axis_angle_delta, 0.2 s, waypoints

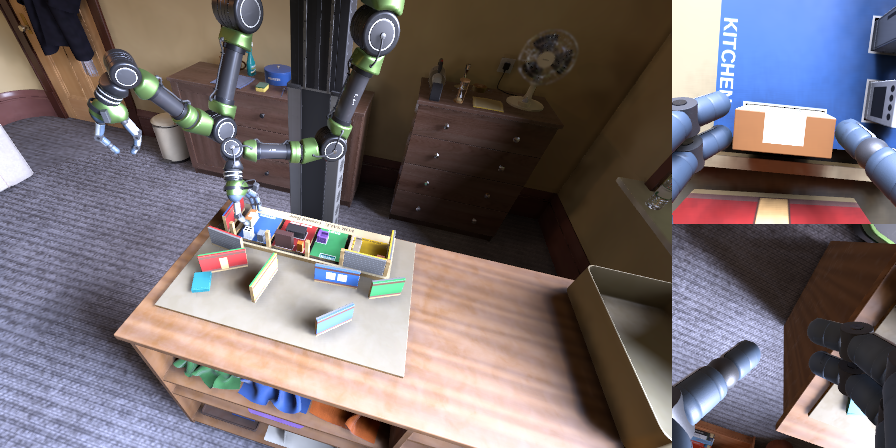R 490 -423 303, 0 0 -100, -56 83 0, 30, tips 0 -24 146, 12 23 146, -12 23 147. L 388 -82 60, -4 34 -94, 100 5 -2, 65, tips 0 41 145, 12 -41 146, -12 -40 147. Base. Camera 1136 393 825, -72 -15 -68, -28 96 8

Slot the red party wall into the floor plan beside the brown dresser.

right position: 0.0 0.0 0.0; gripper: 2.9; thumb: 0.0 0.0 0.0; index: 0.0 0.0 0.0; middle: 0.0 0.0 0.0
left position: 0.3 0.0 3.7; rotation: -0.75 -0.23 -0.62 0.8; gripper: 4.7; thumb: 0.0 -1.2 0.0; index: 0.0 1.2 0.0; middle: 0.0 1.2 0.0
base: 0.0 0.0 0.0
